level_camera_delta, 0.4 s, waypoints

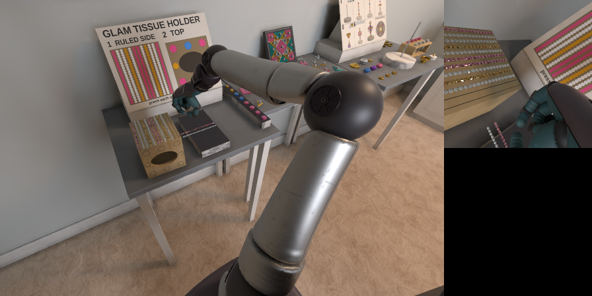R -117 447 599, 1 100 2, -88 0 47, 0, tips 17 36 107, 18 58 108, 7 43 74, -10 40 66, -21 39 60. Base. Camera 579, 0 71 71, 100 0 0

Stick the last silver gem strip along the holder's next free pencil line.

R527571531502558505499t500500500i500500500m500500500r500500500l500500500 B500500500
